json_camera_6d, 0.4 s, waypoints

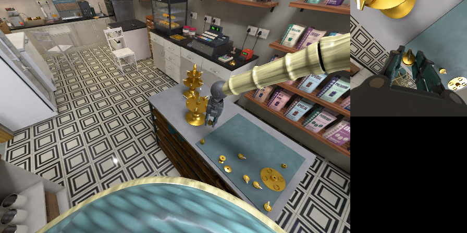R 210 31 787, 0 67 74, 95 22 -20, 30. Base. Camera 1643, 0 -67 -74
{"arm": {"position": [0.210, 0.031, 0.787], "rotation": [0.300, -0.707, 0.640, 0.954, 0.221, -0.203], "gripper": 0.030}, "base": [0.000, 0.000, 0.000]}

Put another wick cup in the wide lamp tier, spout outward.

{"arm": {"position": [0.165, -0.052, 0.793], "rotation": [-0.375, -0.685, 0.625, 0.927, -0.279, 0.250], "gripper": 0.025}, "base": [0.000, 0.000, -0.001]}
